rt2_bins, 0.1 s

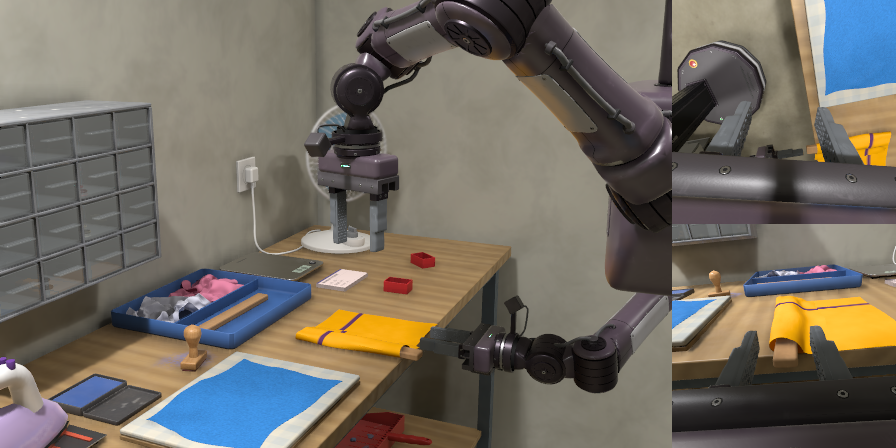R 430 -103 865, 100 -6 1, -6 -100 0, 47. L 460 187 1122, -1 0 -100, 94 -35 -1, 59. Base. Camera 75 1174 1405, 38 -89 -24, -92 -39 -1

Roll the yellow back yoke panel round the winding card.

0 128 128 120 128 128 128 153 128 128 128 128 128 128 118 128 128 128
